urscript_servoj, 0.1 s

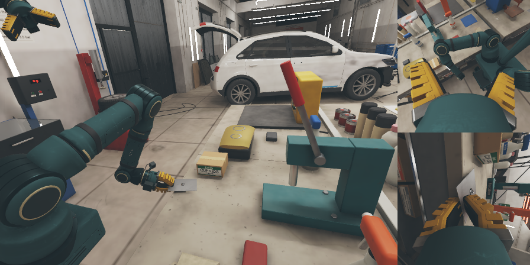R joints 8 68 10 119 70 -96 87, 465 -257 892, 29 -86 -42, 13 -40 91, 0. L joints -27 2 -4 84 33 98 79, 355 43 1515, -28 -72 -63, -80 54 -26, 87. Torso joints 191. Camera -116 -640 1405, 86 34 -39, 32 -94 -10
servoj([0.1332, 1.1862, 0.1708, 2.0840, 1.2167, -1.6669, 1.5232]) # right
rq_move(255) # right
servoj([-0.4795, 0.0304, -0.0752, 1.4626, 0.5771, 1.7132, 1.3797]) # left
rq_move(1) # left
set_torso([0.191])

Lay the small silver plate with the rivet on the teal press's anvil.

servoj([0.1172, 1.0711, 0.2071, 2.1516, 1.2742, -1.6623, 1.4806]) # right
servoj([-0.4796, 0.0295, -0.0751, 1.4633, 0.5770, 1.7130, 1.3798]) # left
